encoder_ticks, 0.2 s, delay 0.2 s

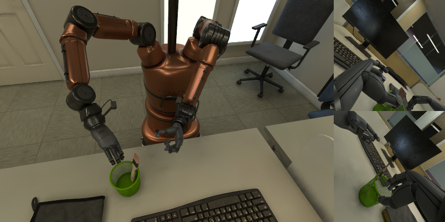R joints 47 47 38 80 1 21 -66, 626 -324 876, 23 12 -96, 86 44 26, 27, tips 13 20 104, 18 59 105, 3 59 105, -11 59 102. L joints -21 75 -2 82 -14 -65 87, 633 -183 916, 33 -93 17, -94 -34 1, 30, tips 13 -10 91, 13 -68 92, 5 -37 62, -9 -34 55. Torso joints 29. Camera 925 -224 1384, -67 14 -73, 19 98 1
2585,2586,2478,2956,2060,2290,1303,27,13,20,104,18,59,105,3,59,105,-11,59,102,1805,2901,2020,2985,1886,1308,3040,30,13,-10,91,13,-68,92,5,-37,62,-9,-34,55,29

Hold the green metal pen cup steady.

2692,2486,2545,3051,2091,2321,1281,27,12,20,104,18,60,105,3,58,105,-11,59,102,1809,2887,2019,3001,1880,1304,3042,30,12,-10,91,13,-68,91,5,-37,62,-9,-34,55,29
